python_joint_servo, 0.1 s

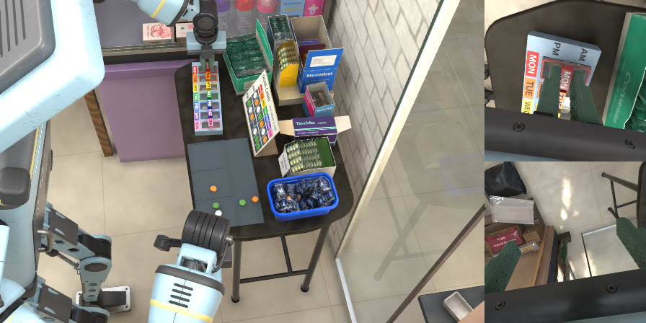R joints 74 39 -67 116 70 -102 70, 400 -164 949, 0 0 -100, 0 100 0, 110. L joints 59 64 -75 64 84 -58 -90, 413 573 743, 0 0 -100, 100 1 0, 12. Torso joints 490. Base. Camera 415 -580 2066, 5 52 -85, 100 -6 2
right.servo_j([1.284, 0.677, -1.168, 2.026, 1.220, -1.787, 1.227])
right.gripper.move(0.110)
left.servo_j([1.026, 1.117, -1.306, 1.117, 1.464, -1.016, -1.579])
left.gripper.move(0.012)
torso.move(0.490)
base.move(0.000, 0.000, 0.000)

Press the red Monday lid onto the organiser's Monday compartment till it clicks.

right.servo_j([1.284, 0.676, -1.168, 2.025, 1.219, -1.787, 1.227])
left.servo_j([1.015, 1.096, -1.305, 1.084, 1.466, -1.002, -1.593])
left.gripper.move(0.008)
